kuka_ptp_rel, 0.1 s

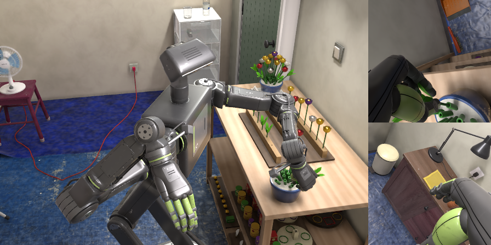R joints 91 113 -32 129 -82 112 -132, 201 -461 433, -1 0 -100, 82 -57 0, 96, tips 15 -12 123, 21 106 124, 4 106 125, -13 107 122, -28 104 102. L joints 83 16 -90 94 61 -101 38, 466 76 154, -21 60 -77, -81 34 48, 0, tips 16 -35 124, 16 -54 125, 6 -43 72, -10 -40 64, -21 -39 58. Torso joints 449. Base. Camera 479 -1121 1149, -31 79 -53, 93 36 -2

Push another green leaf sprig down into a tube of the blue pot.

R: PTP_REL {A1 -0.07, A2 -0.09, A3 0.11, A4 0.03, A5 0.01, A6 0.07, A7 0.10}
L: PTP_REL {A1 -0.27, A2 0.44, A3 -0.16, A4 0.36, A5 -0.26, A6 0.24, A7 0.05}
L: GRIP(0.5)
L: SET_thumb({thumb_x 0.3, thumb_y -0.9, thumb_z -0.2})
L: SET_middle({middle_x 0.1, middle_y -0.1, middle_z -2.1})
L: SET_ring({ring_x 0.0, ring_y -0.1, ring_z -1.9})
L: SET_little({little_x 0.2, little_y -0.5, little_z -1.8})
